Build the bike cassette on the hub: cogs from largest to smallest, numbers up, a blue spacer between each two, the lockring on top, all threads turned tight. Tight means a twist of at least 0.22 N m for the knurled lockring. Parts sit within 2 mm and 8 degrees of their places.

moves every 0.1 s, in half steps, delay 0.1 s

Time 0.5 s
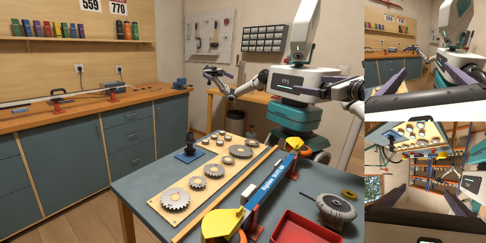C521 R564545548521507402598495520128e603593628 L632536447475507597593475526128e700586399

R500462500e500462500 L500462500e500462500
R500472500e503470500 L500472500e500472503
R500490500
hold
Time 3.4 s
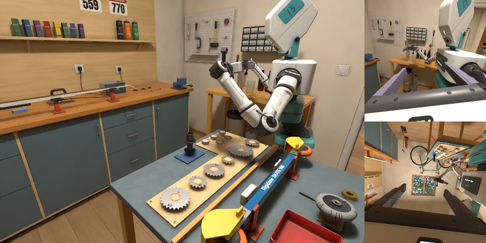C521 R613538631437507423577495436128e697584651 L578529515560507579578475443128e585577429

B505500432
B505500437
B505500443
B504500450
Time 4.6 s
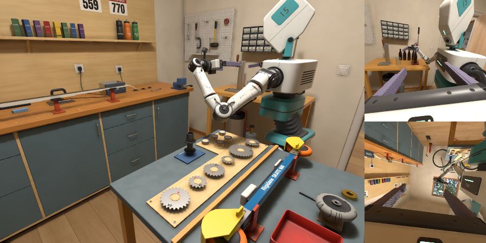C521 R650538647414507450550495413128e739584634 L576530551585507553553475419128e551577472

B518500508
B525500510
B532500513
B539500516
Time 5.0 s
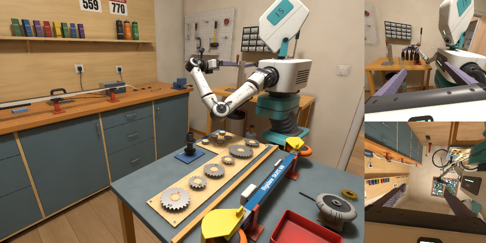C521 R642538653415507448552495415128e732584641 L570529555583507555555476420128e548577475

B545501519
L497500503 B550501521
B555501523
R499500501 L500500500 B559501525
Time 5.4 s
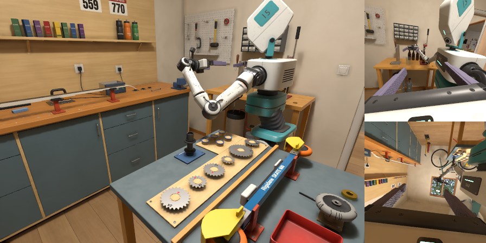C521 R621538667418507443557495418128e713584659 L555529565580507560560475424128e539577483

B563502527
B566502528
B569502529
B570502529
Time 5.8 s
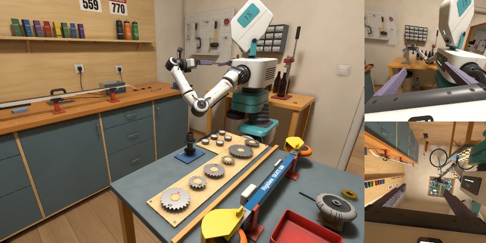C521 R591538684423507436563495423128e685584683 L534529577574507567566475429128e525577493

B571502530
B571502530
B571502530
B569502529
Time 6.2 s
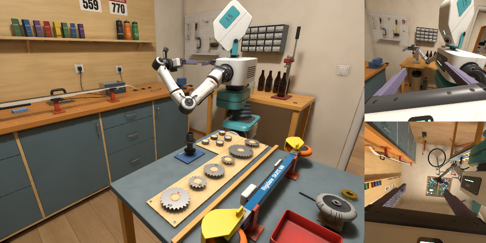C521 R557538700429507429570495429128e650584708 L510529588568507573572475435128e508577504

B567502528
B564502527
B560501526
B556501524
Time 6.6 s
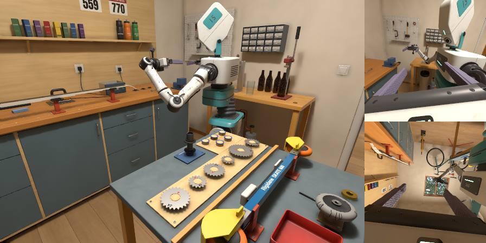C521 R523538712436507424576495435128e615584728 L486530596561507579577475442128e492577513

B551501521
B546501519
B540501517
B533500514
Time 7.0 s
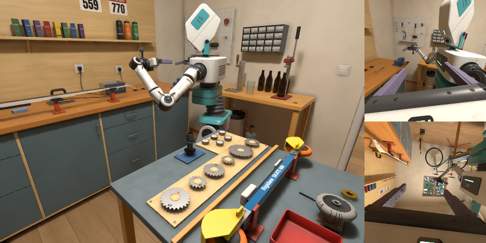C521 R498538719441507420580495440128e587584741 L468530601556507582581475447128e478577518

B526500511
B520500508
B513500505
hold
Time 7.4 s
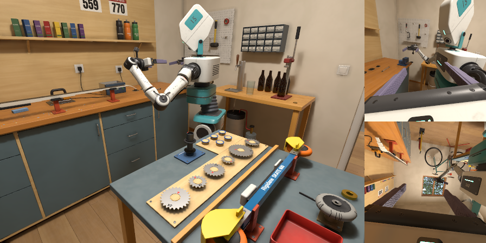C521 R485538722443507418582495443128e572584748 L459530603554507584583475449128e471577521

hold
R504498499
hold
hold
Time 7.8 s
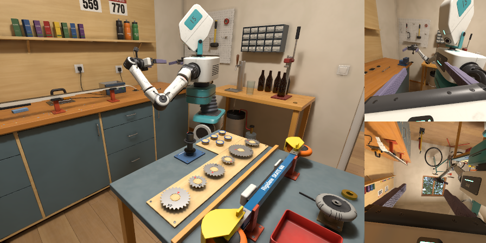C521 R485538722443507418582495443128e570584748 L459529603554507584583476449128e470577521

hold
L500500500
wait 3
B500500502
B501500510
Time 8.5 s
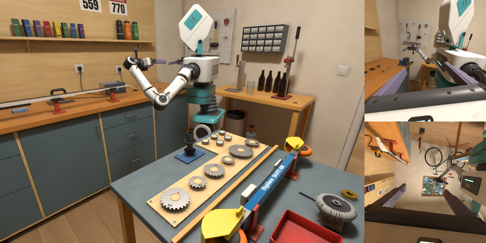C521 R485538722443507418582495443128e570584748 L459529604554507584583475449128e470577521

B503500521
R499500499 B505500533
L499500499 B506500543
R499500499 B507500553
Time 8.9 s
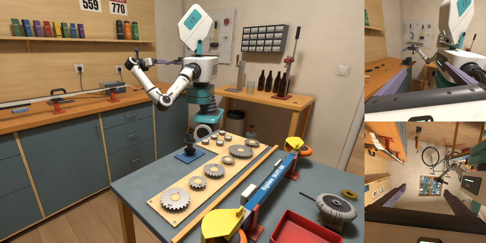C521 R476538718450507414586495449128e562584750 L459529597547507588586475456128e475577517

R499500499 B508501561
B510501568
L500502497 B510501573
B510500576
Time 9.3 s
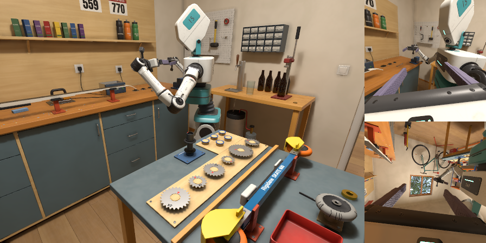C521 R456538703467507406594495467128e535584751 L463529582529507595593475473128e493577507

B511501577
B511501576
R499500499500500500500 B510501574
L501500501500500500500 B509500570
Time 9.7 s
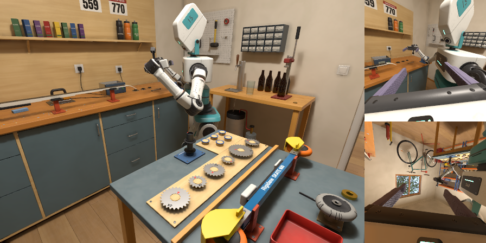C521 R436538681490507401599495490128e502584746 L471530564506507600597475496128e517578498

L501498501 B509500564
B508500557
B507501548
B505501538
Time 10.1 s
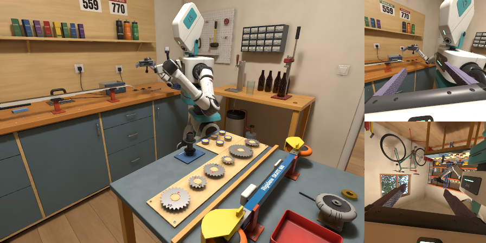C521 R424538660509507401599495509128e475584736 L480529552487507599596475514128e539577496

R501500501 B504500527
R500500503 L500500503 B502500515
R500500506 L497500503 B501500506
L499500501 B503500506
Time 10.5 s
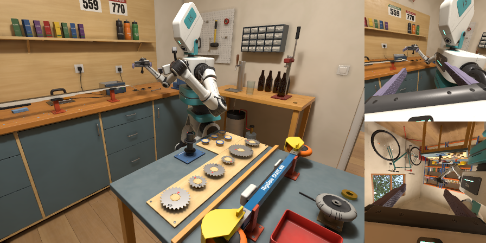C521 R420538651516507402599495516128e464584729 L484530548480507598595475521128e549577496

R500500500 B508500514
B514500524
B519500533
B523501541
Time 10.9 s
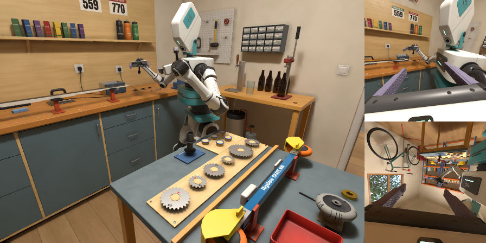C521 R415538644521507403598495521128e457584725 L484529544475507597593475526128e551577496

R500500497 L501500499 B527501549
B531502556
B535502562
R499500499 B538502567
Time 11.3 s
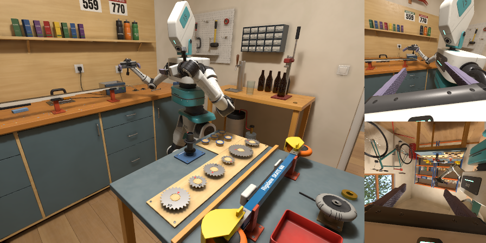C521 R402538620536507407593495536128e432584709 L486529532460507591588476540128e559577495

B540502571
B542503575
B543504578
L501502499 B544504580
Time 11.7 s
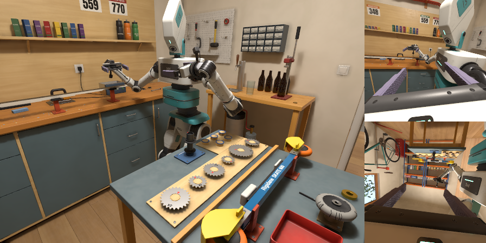C521 R390538584556507417583495556128e401584678 L491529516441507580577475559128e570577496

R501500499 B545503581
B545503581
B544503580
B543503577
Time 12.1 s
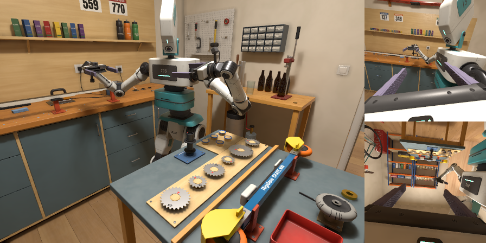C521 R387538541575507434567495574128e374584635 L502530501423507563560475576128e583578501

B542503574
B539503570
B536503565
B533502560
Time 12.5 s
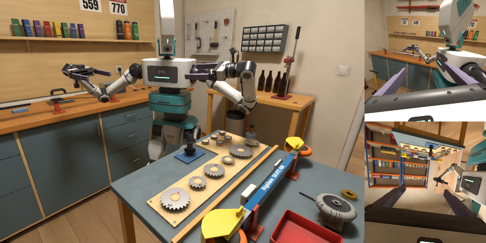C521 R393538503587507452548495587128e360584590 L514530489411507545542475587128e593578508

B530501553
R499500501 B526501546
B521501538
B516500530
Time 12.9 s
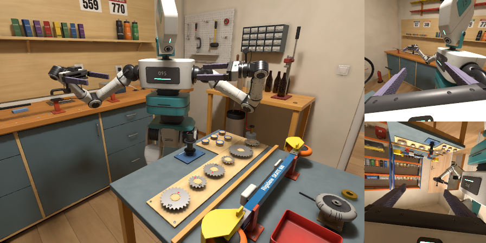C521 R402538478594507466534495594128e356584557 L524530483405507530528475593128e600578514

L499498501 B511500521
R497500503 B507500512
R497500503 B503500506
B501500508
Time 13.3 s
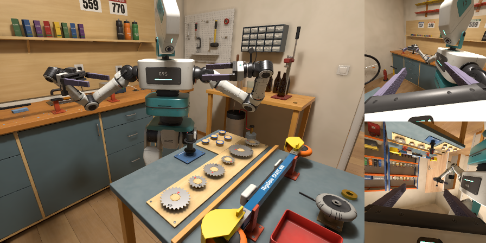C521 R407538469596507471529495596128e356584543 L528529481403507525523475594128e602577517

B502500518
R501500499 B504500531
B506500543
B508500552
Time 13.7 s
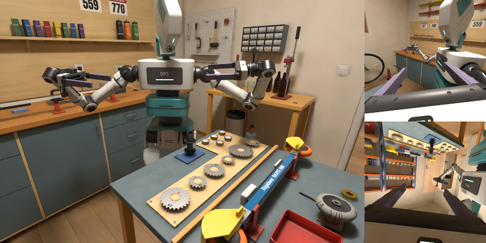C521 R413538463597507478523495597128e357584535 L533529483402507518516475596128e604577522

L501500501 B509501561
R501500499 B510501567
B510501572
B510500576
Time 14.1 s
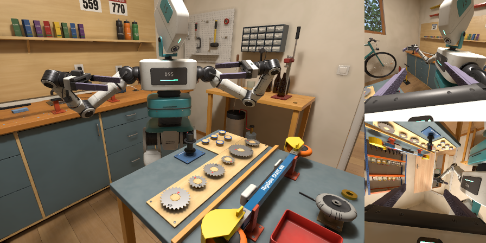C521 R433538448600507497504495600128e363584510 L547529491400507499498475597128e609577542

B510500577
B511501576
B510501574
B510501569
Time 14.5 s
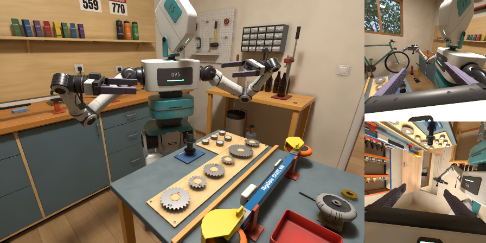C521 R460538436598507520480495598128e378584479 L561529504403507476475475594128e610578567

B509501563
B508500555
B506500546
B504500535
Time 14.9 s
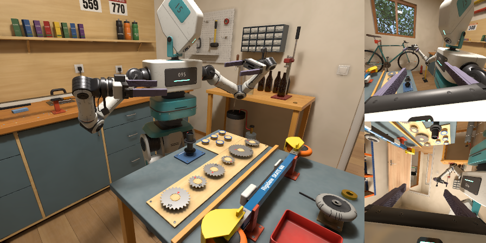C521 R483538430592507538462495593128e396584457 L570529516409507459458475587128e606578589

B503500524
L499500499 B502500512
R496500499
hold
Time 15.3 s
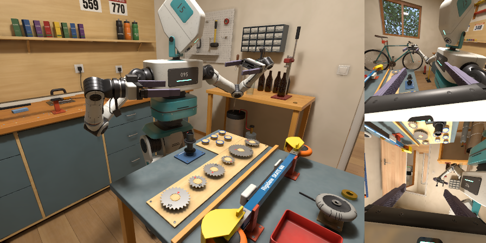C521 R491538430590507543457495590128e404584449 L572530520412507453453475585128e603578597

hold
hold
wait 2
L501502496
L503504489499500501500
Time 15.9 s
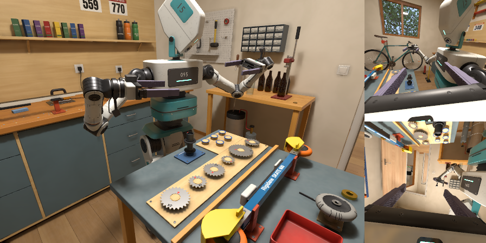C521 R490538430590507543457495590128e404584449 L572529520412507453453475585128e603577597

L504504479497500503500e502510482
L504506470494500503500e502516470
L503510463494500503500e503516466
L500512455494502503500e503516460
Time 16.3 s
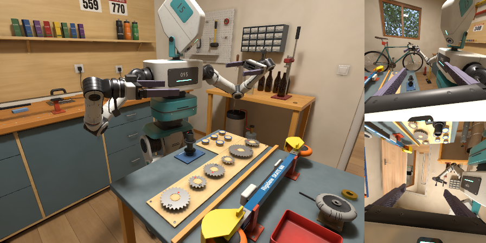C521 R490538430590507543457495590128e404584449 L573530516412505453454477586128e604579593

L498512443494502503500e505514451
L492512435493502501500e503514443
L485514428494504500500e505510436
L474516419494506497500
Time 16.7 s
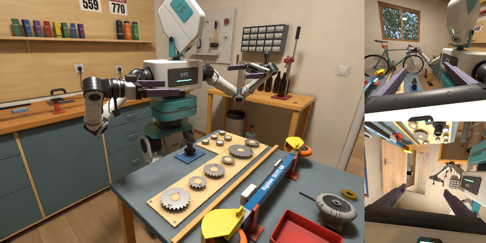C521 R491538430590507543457495590128e404584449 L572533504411501455456480588128e604583582

L462516414494508494500
L450518409494510489500
L436520403494510486500e502484411
L421522403493512482500e501474412
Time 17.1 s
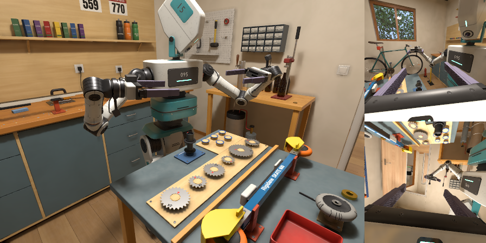C521 R491538430590507543457495590128e404584449 L564537485408504462462486591128e605583564

L411524408493512476500e496466408
L402530412493512470500e492458407
L396536417492512463500e491446408
L397544424492514458500e485436411
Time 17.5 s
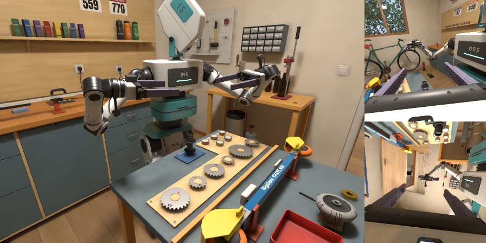C521 R491538430590507543457495590128e404584449 L545542465406518472470496595128e604576544

L401550432489514455500e479432416
L408558439488512450500e476426425
L420564444486512449500e474424433
L438566449483512446500e469422440
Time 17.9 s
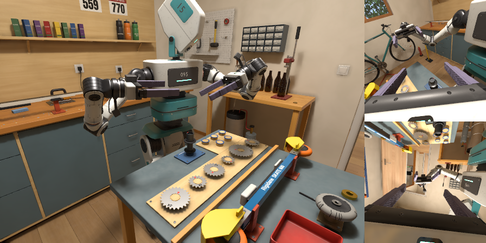C521 R491538430590507543457495590128e404584449 L523553450414547480483512598128e600561525

L458566452483510443500e465422447
Re500500500 L475562455483510443500e464420455
L490558456483510446500e463424466
L506550458482508448500e462432470
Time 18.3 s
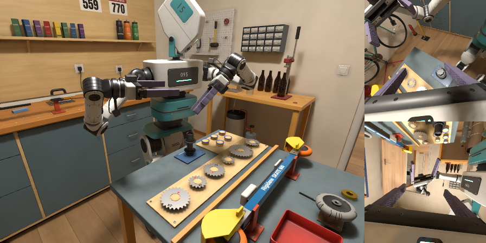C521 R490538430590507543457495590128e404584449 L513568439438576479501527596128e592543512

L517540458482506450500e462438476
L526530461483506455500e465438484
L530522465486506460500e469450488
L528512469487506467500e472456491
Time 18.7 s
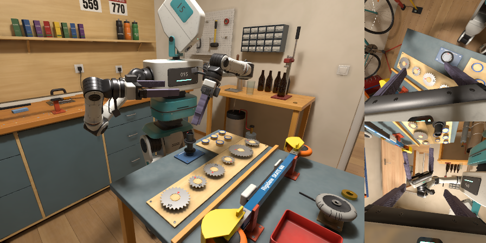C521 R490538430590507543457495590128e404584449 L516577430469591471518535592128e583529507

L527506473489504472500
L523504480492502477500
L516502487494502486500
L510500493497502491500
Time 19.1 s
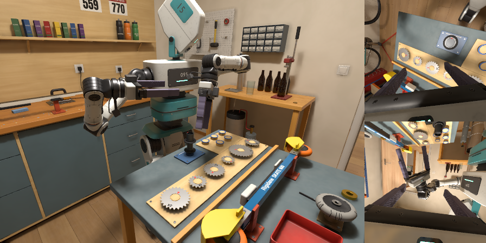C521 R490538430590507543457495590128e404584449 L521579424488593465530537588128e578522505

hold
hold
R499502496499500501500 L501500501500498500500
R492512480493506510500 L518504510499496501500e520492514
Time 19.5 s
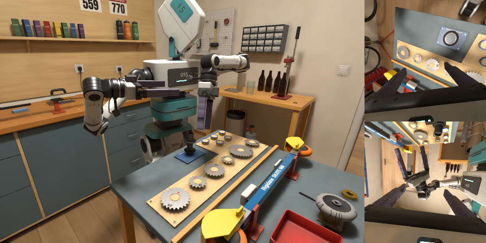C521 R490538430590507543457495590128e404584449 L523579423491593464532537587128e577521505

R483526457487512521500 L541508521493492501500e546496530
R475542432477518534500 L568520537483484500500e575500553
R467558409471524545500 L587536549476476498500
R461566401469528551500 L593548554480470500500
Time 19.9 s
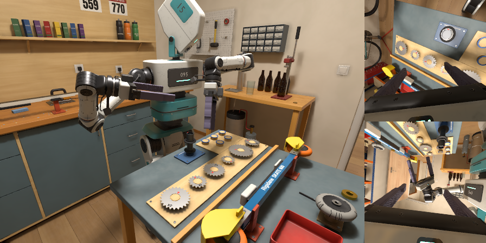C521 R487544421591524534465498594128e399577447 L531581428494590457526543587128e587521512

R460570399466530551500 L592558556489466503500
R460574399466530551500 L590566551497464506500
R460574399467528552500 L589570550508464509500
R460576402467528552500 L582570546530468510500
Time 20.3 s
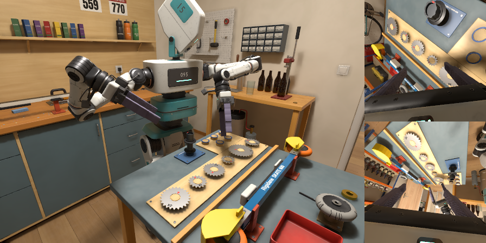C521 R478559399578562505484512598128e393563445 L552593439504585447503553585128e602526526

R461578404466530551500 L570568540551472512500
R464580406467530549500 L556564534562476515500
R465578411467528549500 L546562530559482514500
R467576415467526546500 L532558521541488510500
